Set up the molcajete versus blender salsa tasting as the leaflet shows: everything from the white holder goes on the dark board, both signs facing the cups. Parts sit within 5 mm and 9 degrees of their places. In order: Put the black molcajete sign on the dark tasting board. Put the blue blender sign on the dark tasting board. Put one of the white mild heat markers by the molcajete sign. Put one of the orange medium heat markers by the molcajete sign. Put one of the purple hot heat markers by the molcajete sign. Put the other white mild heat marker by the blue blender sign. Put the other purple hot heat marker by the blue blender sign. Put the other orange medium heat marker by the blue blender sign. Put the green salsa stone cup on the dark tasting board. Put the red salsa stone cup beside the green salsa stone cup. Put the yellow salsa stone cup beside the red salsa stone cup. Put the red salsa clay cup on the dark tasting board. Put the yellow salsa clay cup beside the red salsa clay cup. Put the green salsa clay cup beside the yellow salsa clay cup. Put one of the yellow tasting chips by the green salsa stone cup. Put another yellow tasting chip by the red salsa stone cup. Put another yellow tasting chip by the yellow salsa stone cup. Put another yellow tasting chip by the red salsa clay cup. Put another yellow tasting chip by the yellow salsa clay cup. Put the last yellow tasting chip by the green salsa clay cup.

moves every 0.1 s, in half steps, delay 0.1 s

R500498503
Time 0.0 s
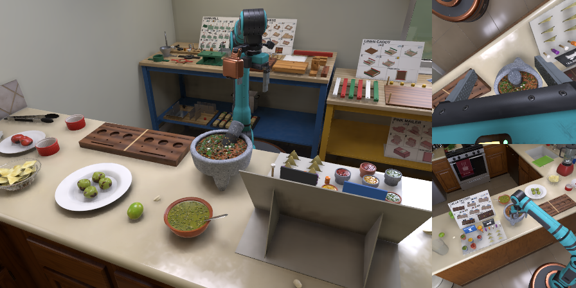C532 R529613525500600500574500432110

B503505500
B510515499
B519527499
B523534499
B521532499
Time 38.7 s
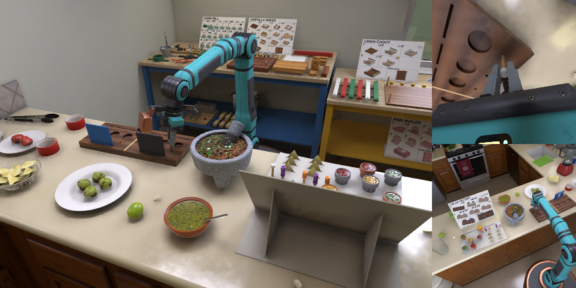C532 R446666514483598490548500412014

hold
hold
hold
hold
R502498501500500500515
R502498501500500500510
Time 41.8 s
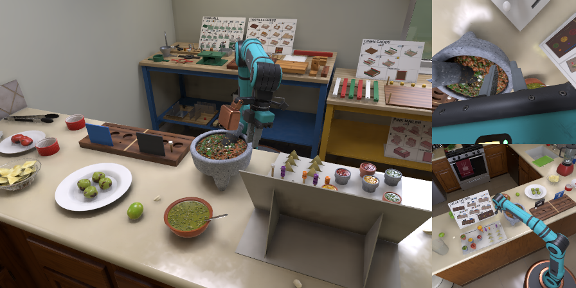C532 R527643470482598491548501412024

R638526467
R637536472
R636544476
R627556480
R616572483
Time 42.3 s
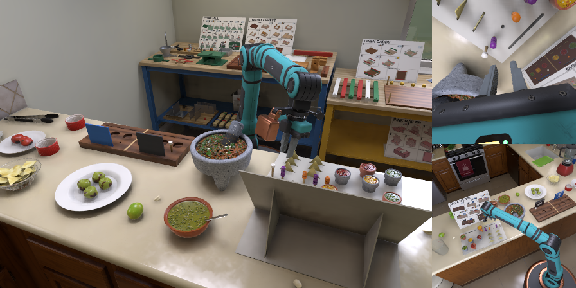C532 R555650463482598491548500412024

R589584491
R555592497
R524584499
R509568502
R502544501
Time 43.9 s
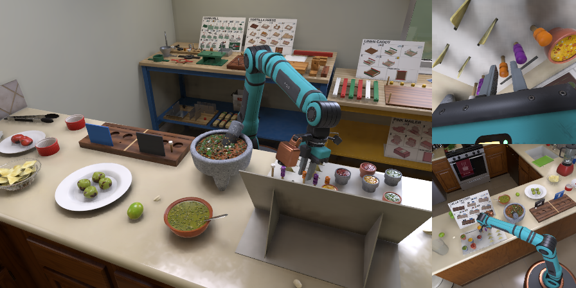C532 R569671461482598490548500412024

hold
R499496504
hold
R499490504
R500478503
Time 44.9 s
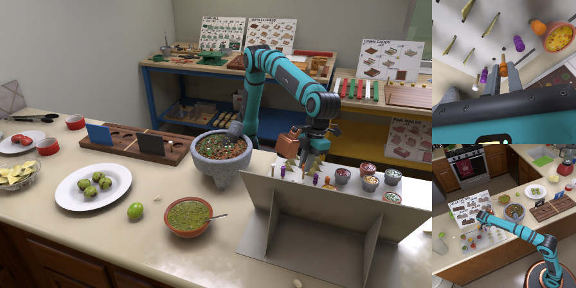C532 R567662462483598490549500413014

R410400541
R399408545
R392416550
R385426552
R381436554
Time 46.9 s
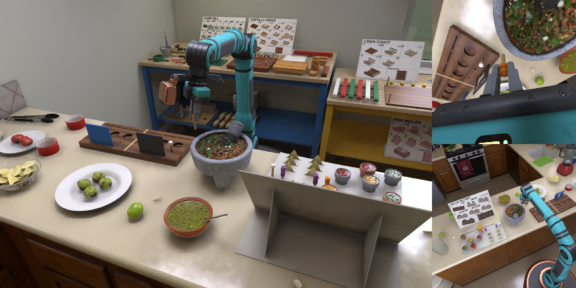C532 R471633503483598490549500413014

R371534559
R373538557
R375542554
R384556551
R396576545
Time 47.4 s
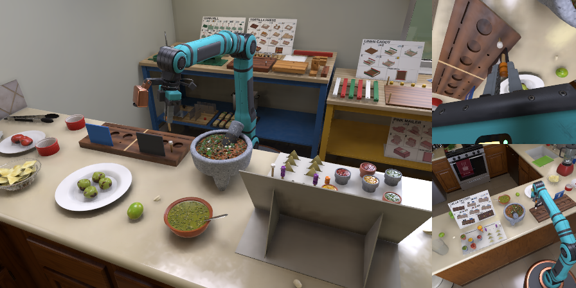C532 R445640514483598490549500413014

R421592535
R449598523
R474588512
R492568506
R497544503
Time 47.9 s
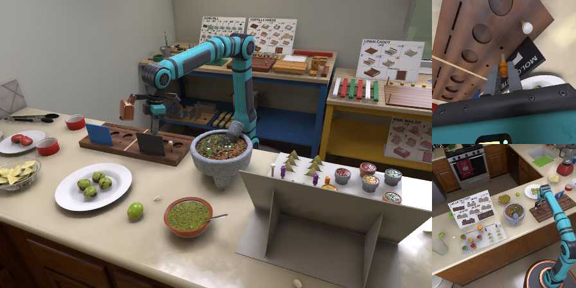C532 R429657520483598490549500413014

R500522503
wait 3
R502498501
hold
R503498500
R503500500
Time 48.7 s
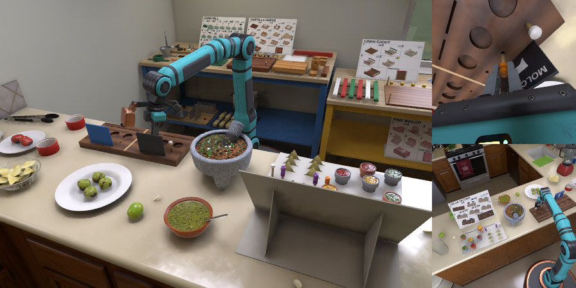C532 R429663521483598490549500413014

hold
hold
hold
hold
R503500503
R503504503
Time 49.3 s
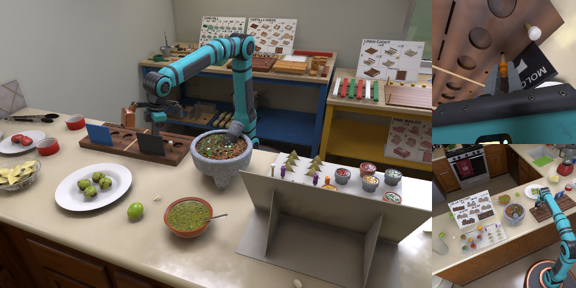C532 R429664520483598490549500413014

R502508504
R500510503
R500510503
R502512501
R502514501
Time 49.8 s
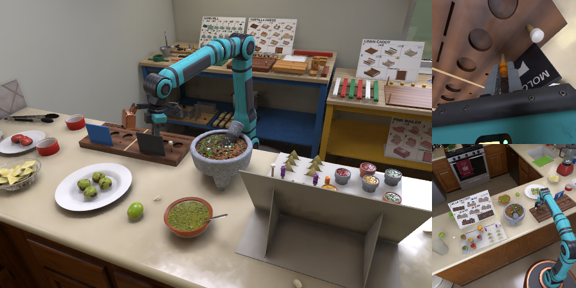C532 R429666521482598490549500413014

R502512501
R502508501
hold
hold
hold
R502498501500500500515
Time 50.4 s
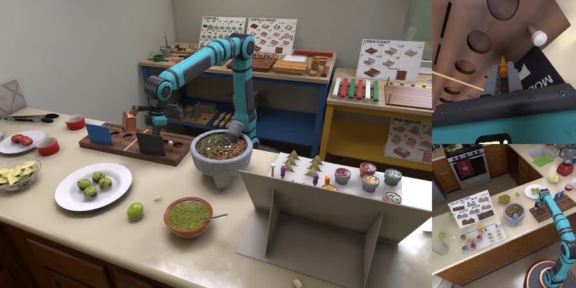C532 R429668521482598490549500413014

R502498501500500500510
hold
hold
R502490501
R502478501
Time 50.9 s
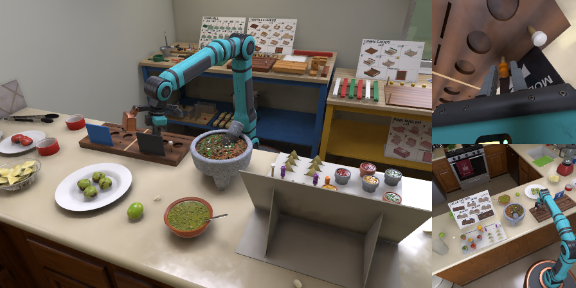C532 R429668520482598490549500413024

R502452501
R503422500
R513398490
R532386478500498500500
R556396459500496500500
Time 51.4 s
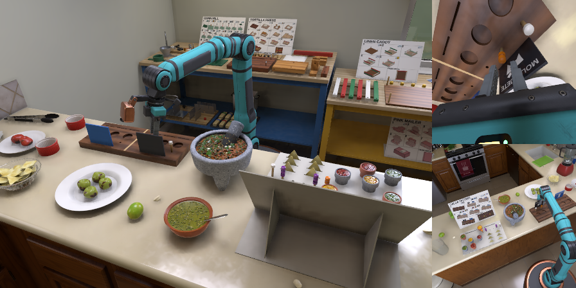C532 R430655520482598490549500413024

R583418439500492500500
R605444426500488500500
R618462419500486500500
R625474420498486499500
R628484423498486499500
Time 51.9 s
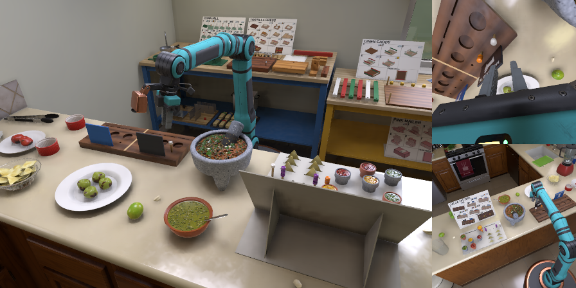C532 R448641506482598490554501416024

R632490425498486499500
R635494428500486497500
R636496432500486497500
R637500435500484497500
R638500439498484499500
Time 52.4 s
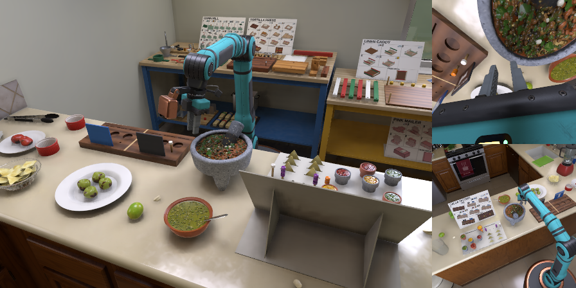C532 R475640491484598488562501422024

R640498443498484499500
R642494450498484499500
R642494453498484499500
R644496457498484499500
R646502458500486497500
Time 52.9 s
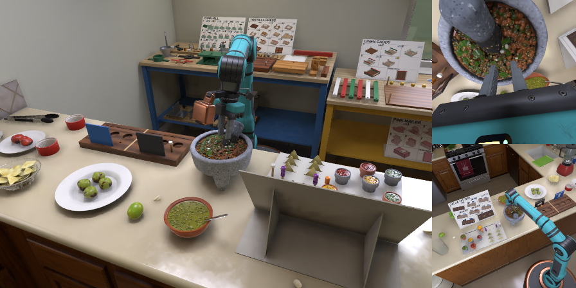C532 R504639480485598486571501429024

R646512464500486497500
R645524468500486497500
R641540473498486499500
R637554477498488499500
R626574481500490500500
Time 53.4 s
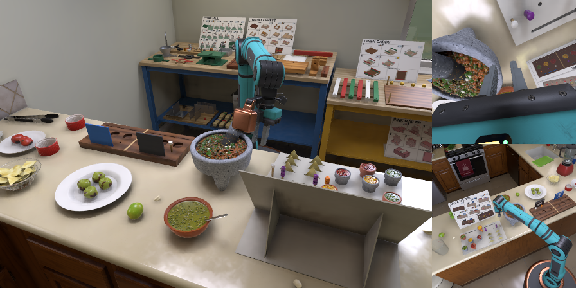C532 R533644472487598485577500437024

R613590488501490498500
R586602492
R554606498
R526596501498498499500
R510576503
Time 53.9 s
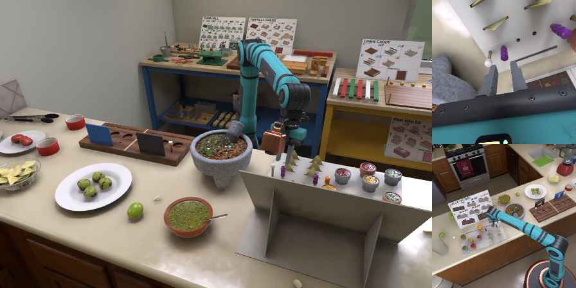C532 R552663469488598485581501441024

R503548503
R500524503
hold
hold
hold
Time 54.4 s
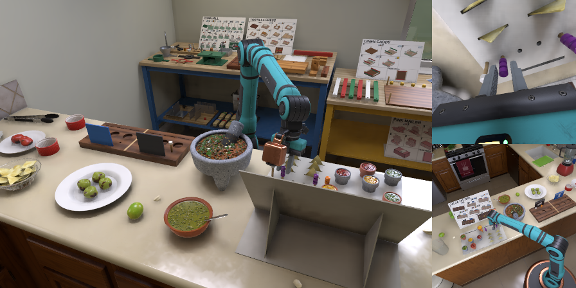C532 R552671469488598484581500441024

hold
hold
hold
R499496504
hold
hold
R499496504500500500475
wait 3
R499490502
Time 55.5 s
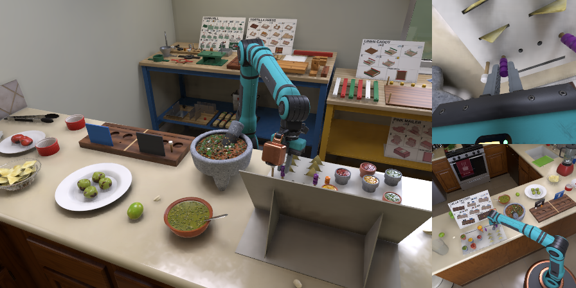C532 R552671470488598484581500441015

R499478502
R497454503
R495426506
R484398510
R467382517
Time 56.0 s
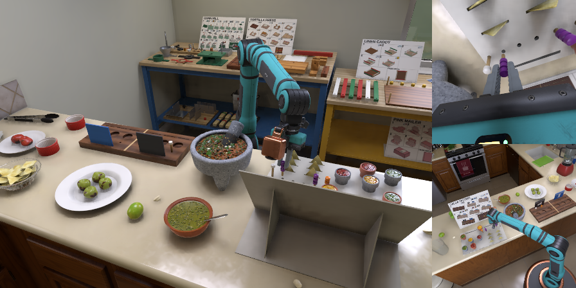C532 R552664470488598484581500441015

R448376524
R430380533
R414388540
R403400543
R392416547
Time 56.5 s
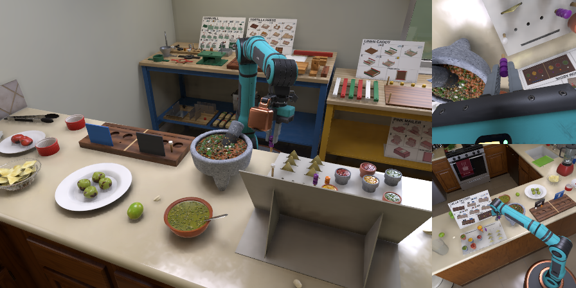C532 R539640475489598484581500441015

R382432552
R375448554
R371466556
R367482558
R366496559
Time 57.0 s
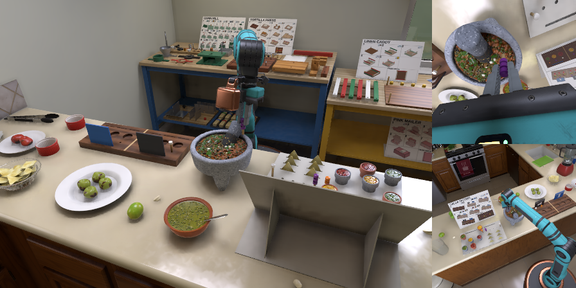C532 R515629485489598484581500441015

R366506559
R367512558
R367514558
R367514558
R366514559
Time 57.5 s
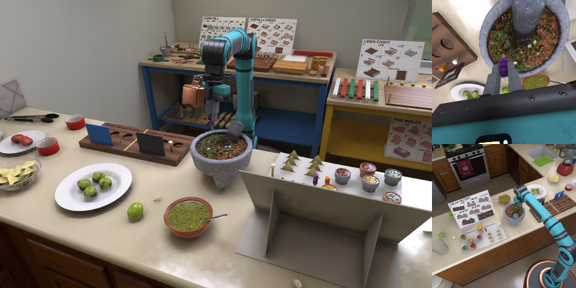C532 R487630496489598484581500441015

R366514559
R366516559
R367520558
R367522558
R367524555
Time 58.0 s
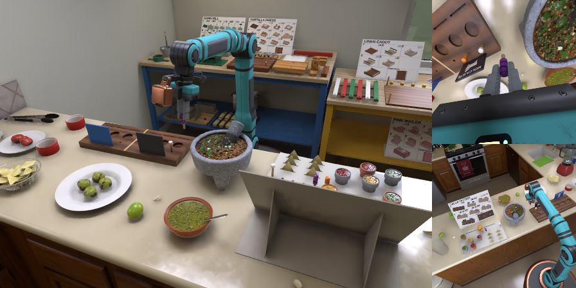C532 R460634508489598484581499441015

R367526555
R368528556
R370534557
R371540556
R377554553
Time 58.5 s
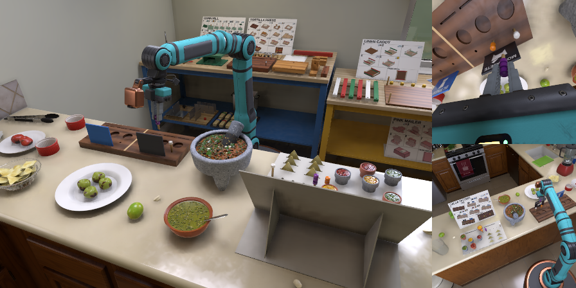C532 R433640519489598484581499441015

R386570548
R410584539
R438592526
R466586516
R486568507
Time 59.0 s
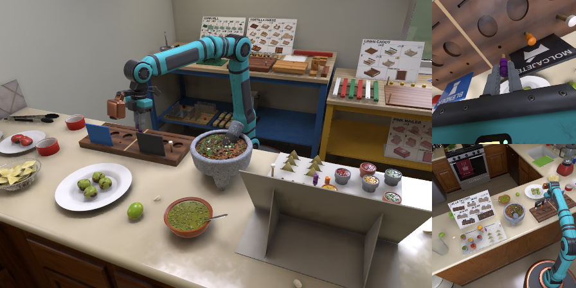C532 R413655526489598484581500441015

R497544503
hold
hold
R502500501
hold
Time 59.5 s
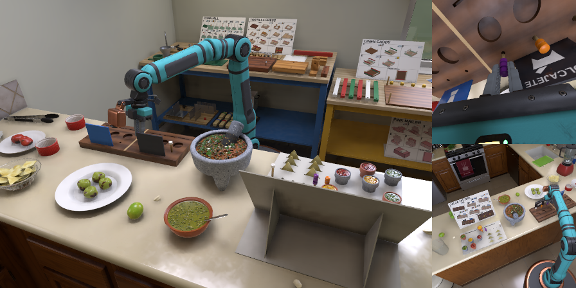C532 R412663527488598484581500441015

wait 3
R504498501
hold
hold
R503498500
hold
hold
R502500501
R500502503
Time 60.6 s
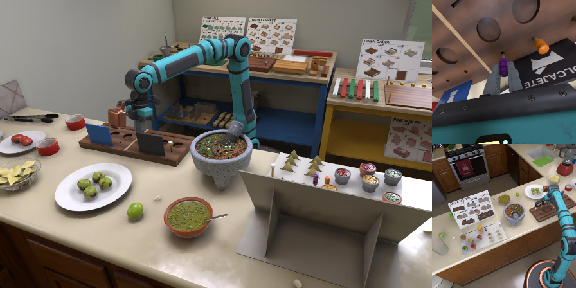C532 R412663527488598484581500441015

R500506503
R502510501
R502512501
R502512501
R502512501
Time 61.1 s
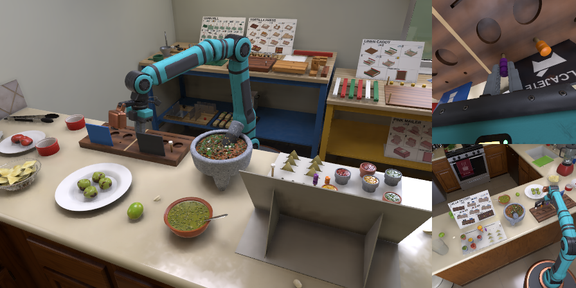C532 R412665527488598484581500441015

R502512501
hold
R502504501
hold
hold
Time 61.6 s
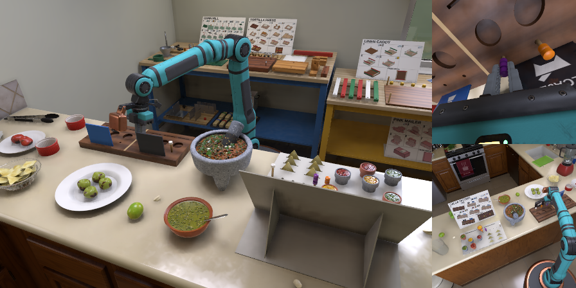C532 R412668527488598484581500441015

hold
R502498501500500500514
R502498501500500500510
hold
hold
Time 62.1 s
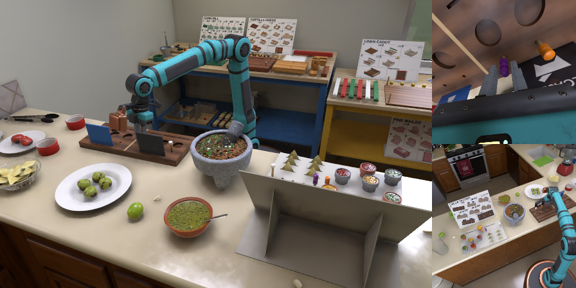C532 R412668527488598484581500441025

R502496501
R503484503
R503468503
R507438501
R515414495500496500500
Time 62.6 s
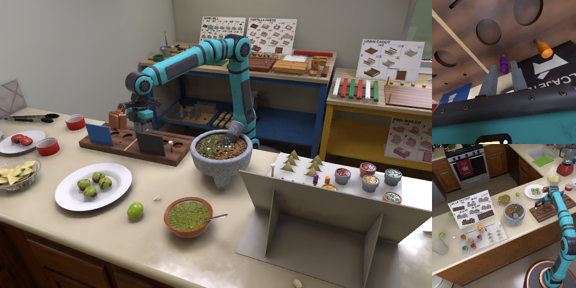C532 R413665527488598484581500441025

R543400484501490498500
R573400470501482498500
R602414460503476497500
R618430453504470498500
R629446450504466498500
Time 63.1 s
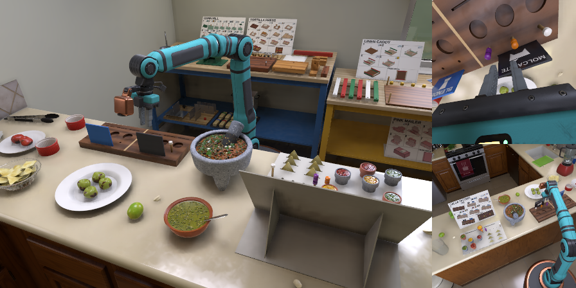C532 R424647522491598484586500450025

R633456448505464497500
R637462446505462497500
R637468446505460497500
R639472445505460497500
R639474447505458497500
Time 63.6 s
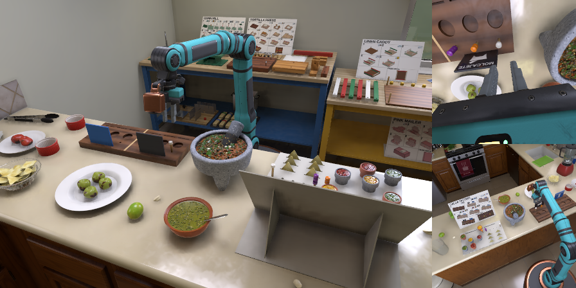C532 R451639511495599487597501474025

R639474447505458497500
R639474447505458497500
R637474446505458497500
R637474446507456498500
R637476446506456500500
